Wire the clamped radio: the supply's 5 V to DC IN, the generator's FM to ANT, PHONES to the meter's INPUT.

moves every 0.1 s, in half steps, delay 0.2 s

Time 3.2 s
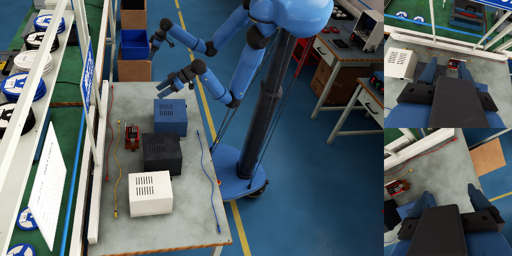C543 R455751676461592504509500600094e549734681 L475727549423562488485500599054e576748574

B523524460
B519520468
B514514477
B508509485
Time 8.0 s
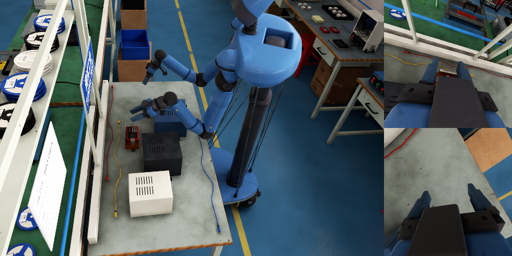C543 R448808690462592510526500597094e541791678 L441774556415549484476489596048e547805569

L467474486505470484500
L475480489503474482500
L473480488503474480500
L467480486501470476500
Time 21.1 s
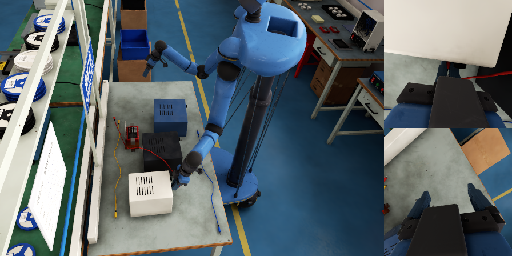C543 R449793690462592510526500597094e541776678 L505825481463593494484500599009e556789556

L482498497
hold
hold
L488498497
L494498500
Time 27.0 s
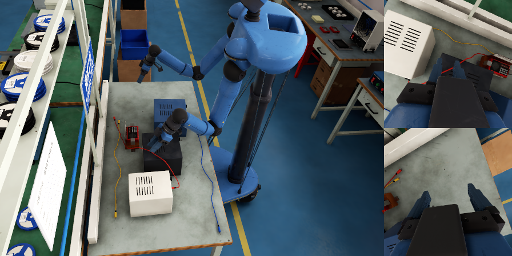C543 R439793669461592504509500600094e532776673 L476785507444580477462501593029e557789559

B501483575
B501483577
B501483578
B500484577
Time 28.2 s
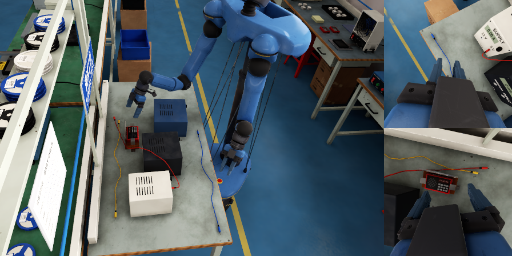C543 R439793583467592479446500584094e510776643 L568785478470580447414501550029e600789569

B500496520
B500498510
hold
hold
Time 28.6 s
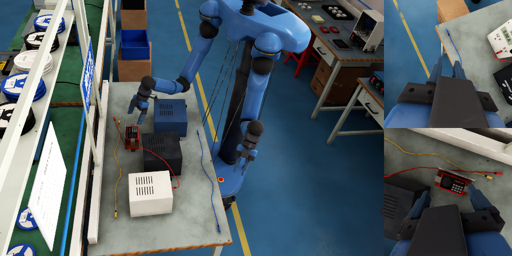C543 R444793570469592476438500579094e509776638 L583785479475580445409501541029e606789572

hold
hold
R490504511498514497460
R479510523496528491460
R468518535495542484460
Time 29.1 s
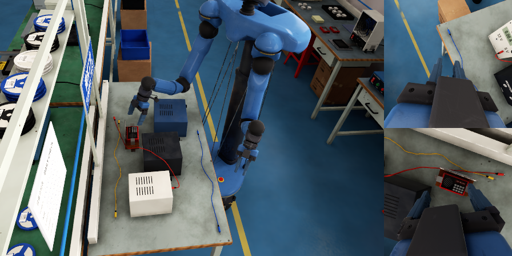C543 R444793570469592476438500578094e509776637 L583785478476580445409501541029e606789573

R460522545494552483500
R456524550492558481460
R455524551492562481460
R453526552495564482470
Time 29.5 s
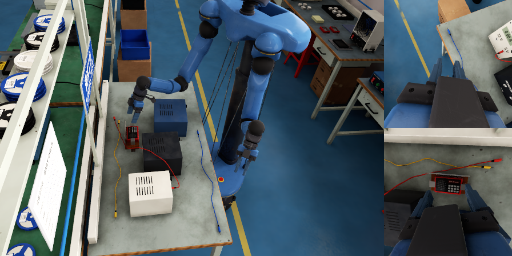C543 R438797577473594481465508593074e505775639 L583785479476580445409501541029e606789573

R452528555496564483500
R451528556496564483500
R452528555496564483500
R452530555497564485500
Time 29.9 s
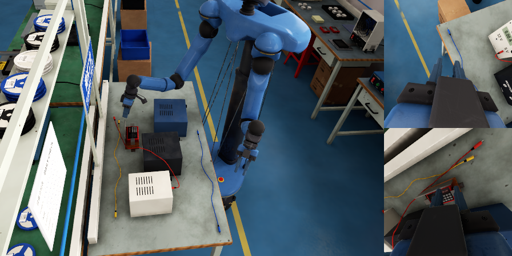C543 R427803589479597489515514598030e499773642 L583785479476580445409501541029e606789573

R453532557498564487500
R454534554498564487500
R455536551500564486500
R458534546501558487500
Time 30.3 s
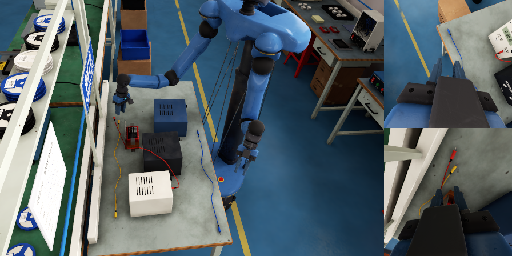C543 R416810601488599495561511578030e491769644 L583785479476580445409501541029e606789573

R463532538501548490500
R471532526502536492500
R479530516503526493500
R489522509501514497500
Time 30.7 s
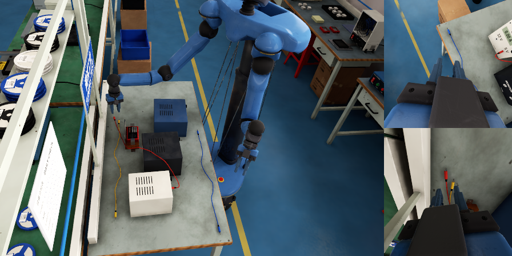C543 R407818612497600499590503544030e481761646 L583785479476580445409501541029e606789573

R498512504
R502506499
R502502499500498500500
hold
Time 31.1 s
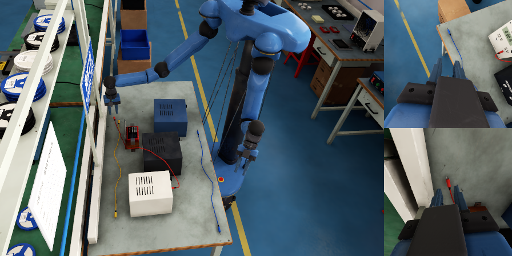C543 R404823614500600500595500532030e477757646 L583785479476580445409501541029e606789573

hold
R502510499500498500491
R504522499
R503532501501498502500
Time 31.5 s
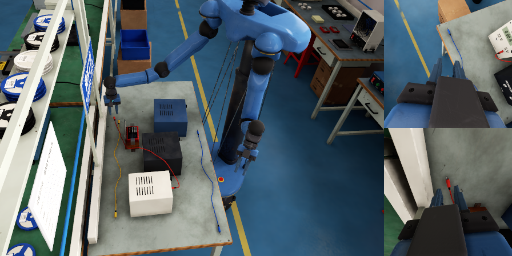C543 R404824614500600500594500533030e477757646 L583785479476580445409501541029e606789573

R503538501
R500534500500498500500
R500530500
R500522500
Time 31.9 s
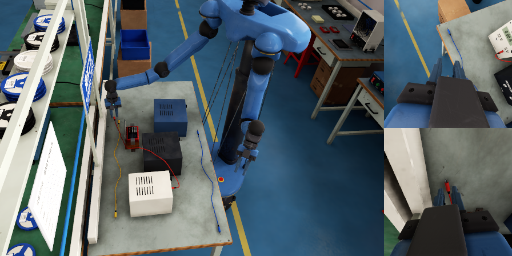C543 R405830614500600500594500534021e477756646 L583785479476580445409501541029e606789573

R500516500
R500508500
R500504500
hold
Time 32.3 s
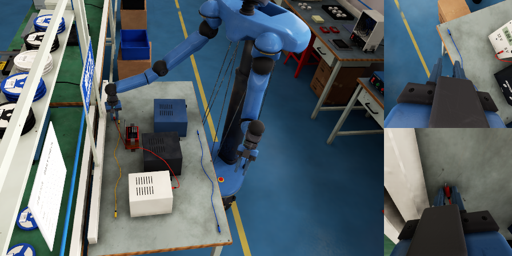C543 R405836614500600500594500535021e474753645 L583785479476580445409501541029e606789573

hold
hold
R500502500500500500479
hold
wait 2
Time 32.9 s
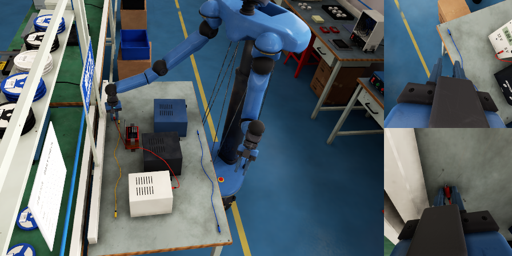C543 R405836614500600500594500535021e474753645 L583785479476580445409501541029e606789573

hold
hold
hold
hold
R499478498
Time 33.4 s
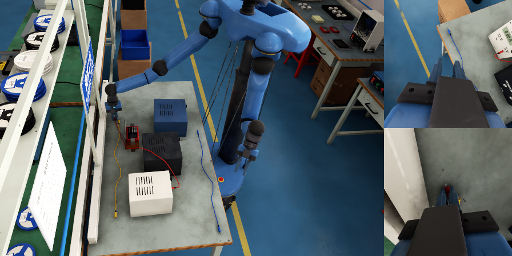C543 R405836614500600500594500535010e474753645 L583785479476580445409501541029e606789573

R502452492499498503500
R515438464497492507500
R526434433494488513500
R529434409494482516500
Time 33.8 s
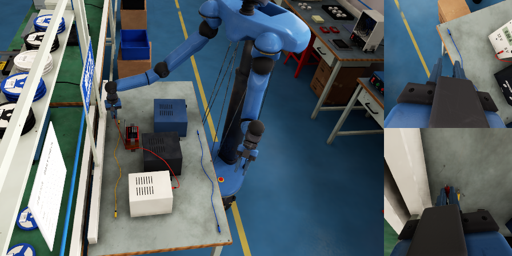C543 R405830612498600500593502536010e477757645 L583785479476580445409501541029e606789573

R532440398494478513500
R531448394494478513500
R532452391494478513500
R536456391496476512500
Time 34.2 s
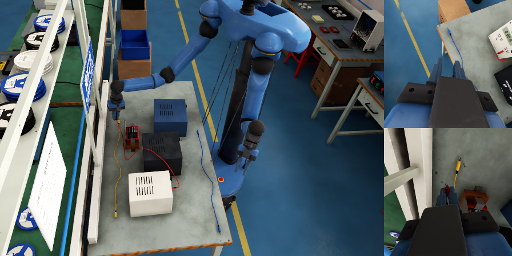C543 R412816592488599494586514549010e485762640 L583785479476580445409501541029e606789573

R542460392498474511500
R547466393499474513500
R554470396499474513500
R562474397499472513500
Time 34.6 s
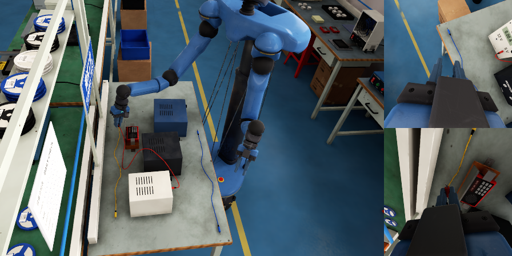C543 R420806567480597489574523564010e490759629 L583785479476580445409501541029e606789573

R564476401500472512500
R570474406502472511500
R575468410502470511500
R580466417504468509500
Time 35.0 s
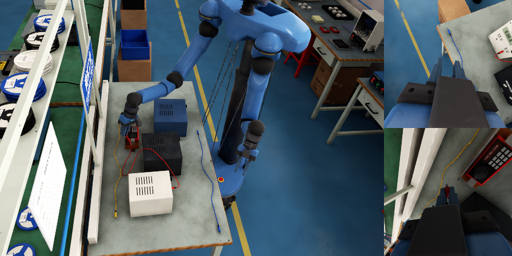C543 R434801544473595484556529578010e497755618 L583785479476580445409501541029e606789573

R585458425507466507500
R593454442510462505500
R594452468514458503500
R572466527517458496500
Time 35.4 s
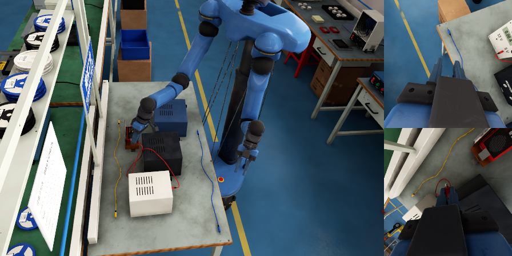C543 R453792526471594481532528591010e505750609 L583785478476580445409501541029e606789573

R542482583518460488500
R509504613516468485500
R490524621512476485500
R483548614511482483500
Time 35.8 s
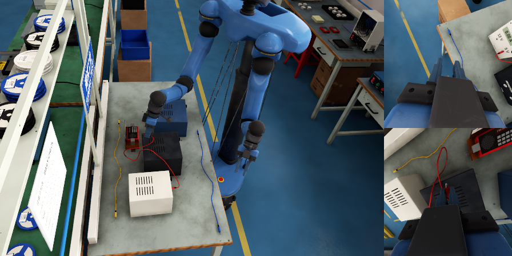C543 R467786535480597485502516599010e511756610 L584785478476580445409500541029e606789573

R483568602512486485500
R484588582514488488500
R488600563514490488500
R491598544512494492500
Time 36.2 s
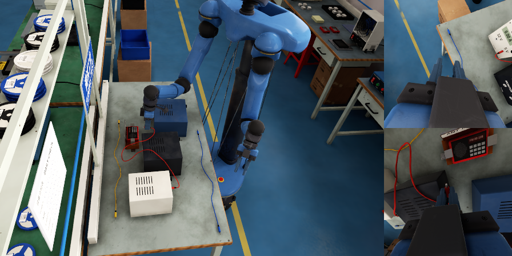C543 R463798559493599491490508599010e509768625 L583785479476580445409501541029e606789573

R491586530508496495500
R492566517505496497500
R491546508503496498500
R492526505
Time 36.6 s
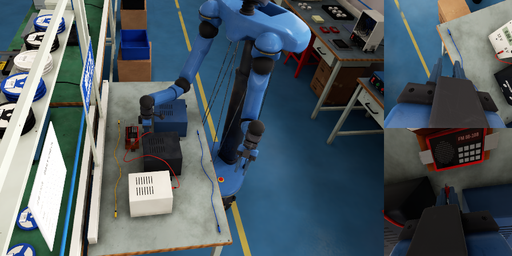C543 R461819567499600499485501599010e509772631 L583785479476580445409501541029e606789573

R492508503
hold
hold
hold
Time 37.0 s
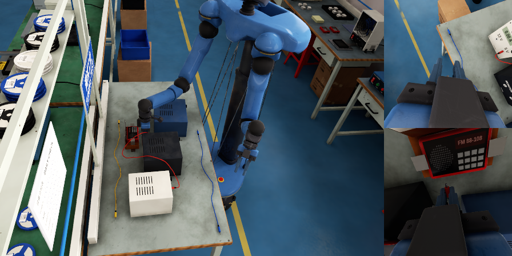C543 R459824568500600500484500599010e508772632 L583785479476580445409501541029e606789573

R500500500
hold
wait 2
R498504511
R494510523
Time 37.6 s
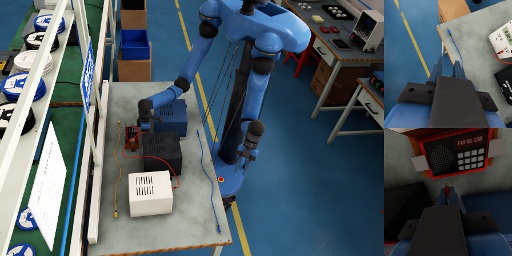C543 R459824568500600500484500599010e508772632 L583785479476580445409501541029e606789573

R494512528
R494508523
R495506518
R498506511
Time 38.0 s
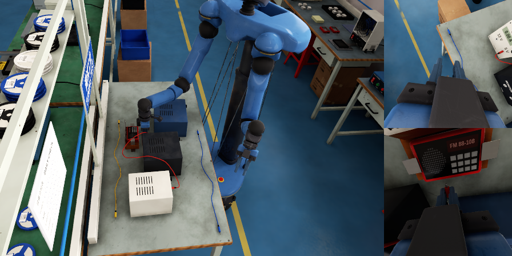C543 R458825572500600500484500599010e509774634 L583785479476580445409501541029e606789573

R496502505
R491500501
R490498499
R490498499
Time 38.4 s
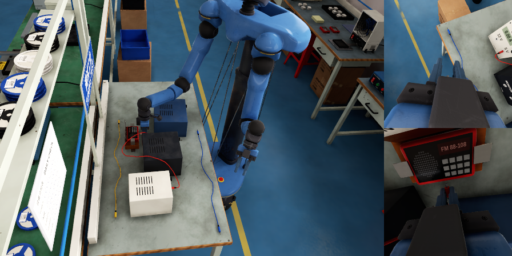C543 R457827575500600500484500599010e509775636 L583785479476580445409501541029e606789573

R489500498
R489500498
hold
hold
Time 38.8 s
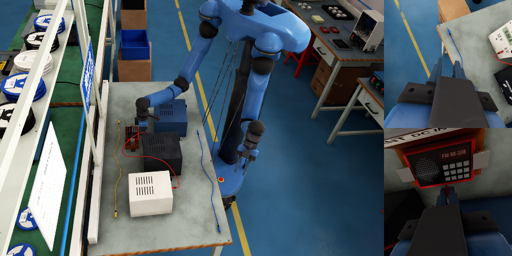C543 R455827575500600500484500599010e507774635 L583785479476580445409501541029e606789573

hold
hold
R492498498
R489498498
R486500497
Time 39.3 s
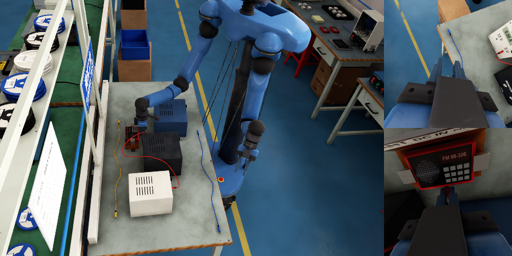C543 R454827575500600500484500599010e507773635 L583785479476580445409501541029e606789573

R482500498
R479500497
R478500495
hold
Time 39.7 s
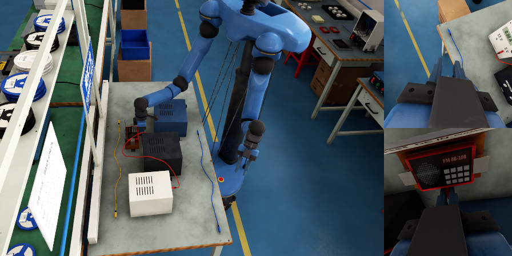C543 R453826574501600500484500599010e505772634 L584785479476580444409500541029e606789573

hold
hold
R489500498
R494500499
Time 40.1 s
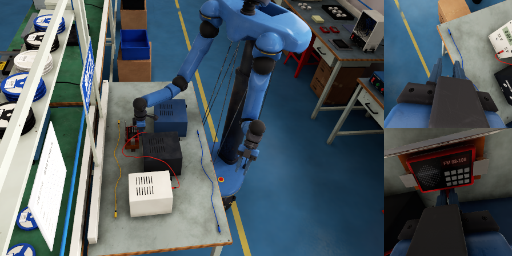C543 R453826574501600501484500599010e504772633 L584785479476579444409500541029e606789573

R500500500
R506500501
hold
hold
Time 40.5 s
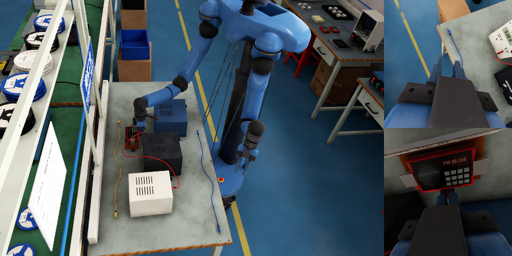C543 R453826574500600500484500599010e505773634 L583785478476580445409501541029e606789573

hold
R503500501500500500520
hold
hold
R503498501
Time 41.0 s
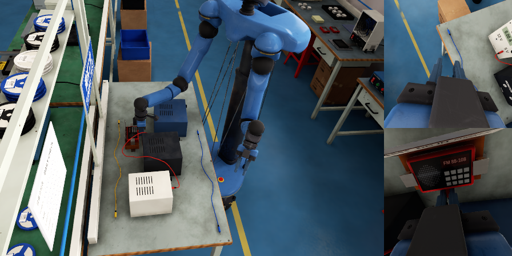C543 R453827574499600500484500599010e506773635 L583785478476580445409501541029e606789573

R500498500
hold
hold
R500496500
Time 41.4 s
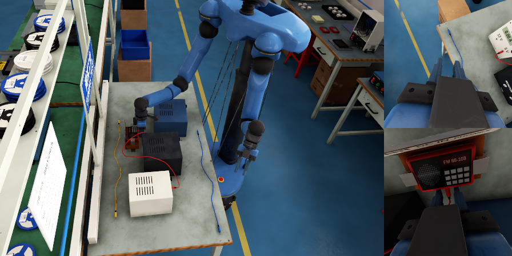C543 R453826574499600500484500599030e506773634 L583785479476580445409501541029e606789573

R503488501
R506476501
R508464502
R511454502
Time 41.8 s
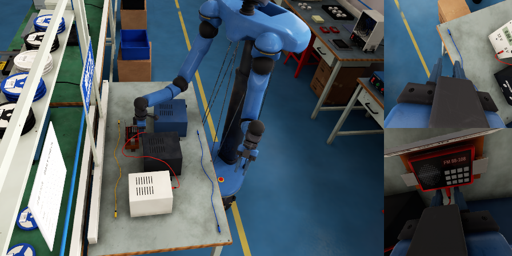C543 R453825574500600500484500599030e506773634 L583785479476580445409501541029e606789573

R510458501
R506468501
R503482501
hold
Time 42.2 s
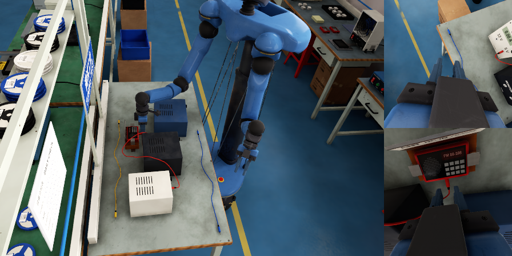C543 R455816575499600500484500599030e507773634 L583785479476580445409501541029e606789573

hold
hold
R491498515500514500500
R482498531502530499500
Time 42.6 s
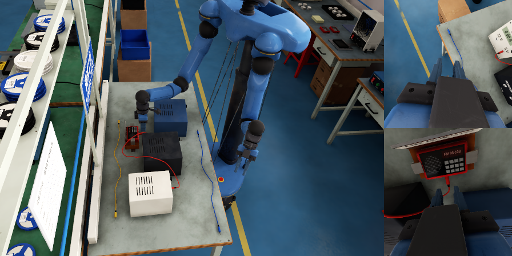C543 R455814575499600500484500599030e506773634 L583785479476580445409501541029e606789573

R475498545501542497500
R466498553499552498500
R460498559500558500500
R457500562502562499500
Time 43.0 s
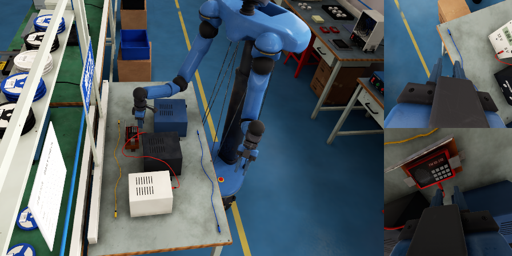C543 R451814582501600500510500600030e505774637 L583785478476580445409501541029e606789573

R452502558502564499500
R447502554501562502500
R442504547501562502500
R439508538500562500500
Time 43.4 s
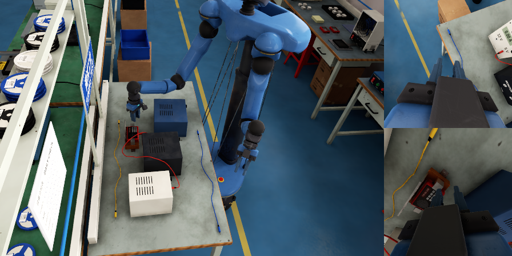C543 R440814595501600500555499584030e501775643 L583785479476580445409501541029e606789573

R431510526500562500500
R428512518501562502500
R432516513501556502500
R442518509501546502500
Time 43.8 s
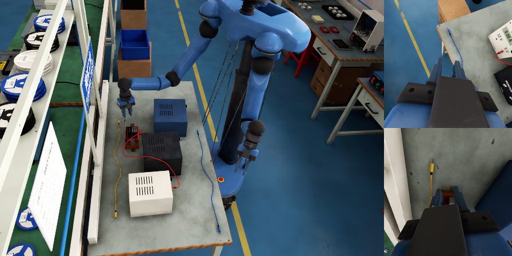C543 R426816603501600500588499548030e494771645 L583785479476580445409501541029e606789573

R456522510499536503500
R469524511499526503500
R484520508
R494512506
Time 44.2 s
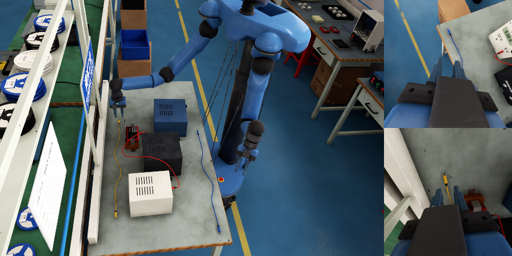C543 R414821605501600500599499517030e484763644 L583785478476580445409501541029e606789573

R499506503
hold
hold
R503510501500498500500
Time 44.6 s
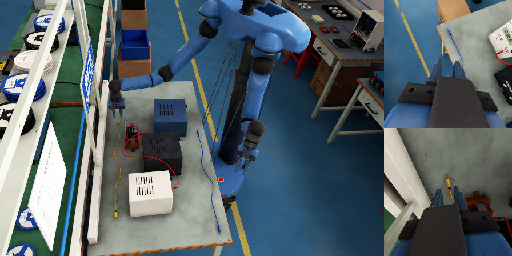C543 R412824607500600500599500514030e483762644 L583785479476580445409501541029e606789573

R503524501500496500500
R501534502500496500500
R500536500
R500534500
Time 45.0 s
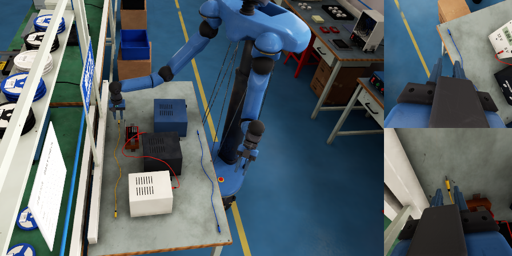C543 R413827607500600500599500516030e483762644 L583785479476580445409501541029e606789573

R500528500
R501522502
R501516502
R500510500
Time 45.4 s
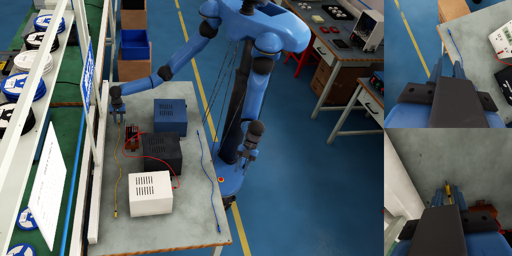C543 R413835607500600500599500516030e482761643 L583785479476580445409501541029e606789573

R499504498
R500502500
hold
hold
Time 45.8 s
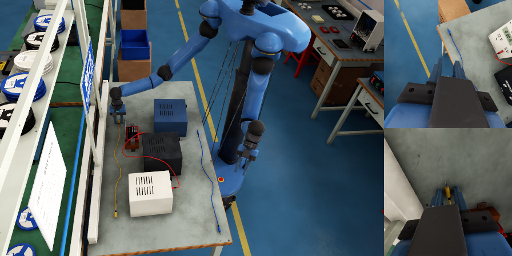C543 R413836607500600500599500516030e482760643 L583785479476580445409501541029e606789573

R500502500500500500471
hold
hold
hold
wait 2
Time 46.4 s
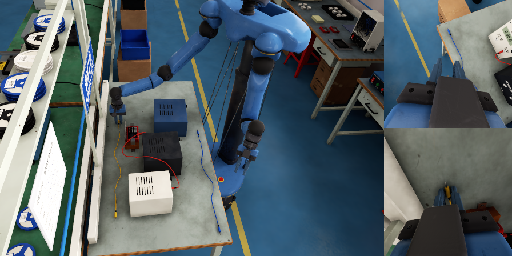C543 R413836607500600500599500516011e482761643 L583785479476580445409501541029e606789573

hold
hold
R502476499500498500500
R499450491500496500500
R495434463498488504500
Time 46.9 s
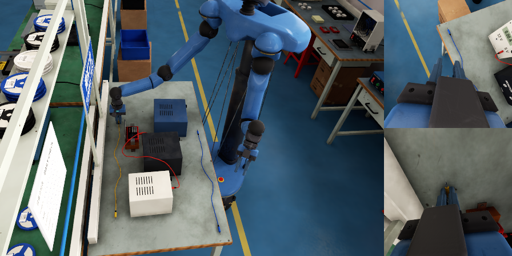C543 R413836607500600500599500517009e482761643 L583785479476580445409501541029e606789573

R494426432498478508500
R494430411498472511500
R493434397496468512500
R497438392497466514500
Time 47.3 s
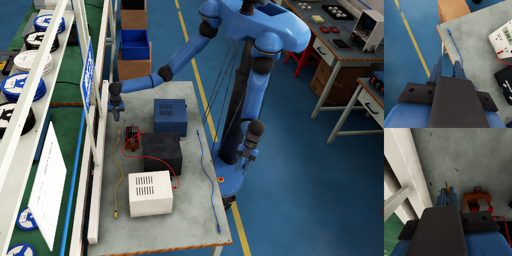C543 R412821596496600498596505529009e483760640 L583785479476580444409501541029e606789573

R499440393495464515500
R504442392495462515500
R509442394496462517500
R521440396499458517500
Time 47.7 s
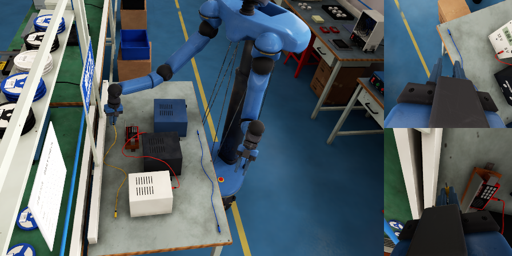C543 R411807572486599493583516553009e482750628 L583785478476580445409501541029e606789573

R534440402501454516500
R557442420506452513500
R582446442512452507500
R602458477517454501500
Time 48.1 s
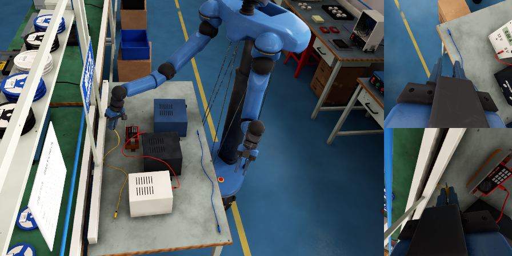C543 R417794549477597487558524578008e484740616 L583785478476580445409501541029e606789573

R613470508519454497500
R612494537520456494500
R605518555520460490500
R588550565516462485500
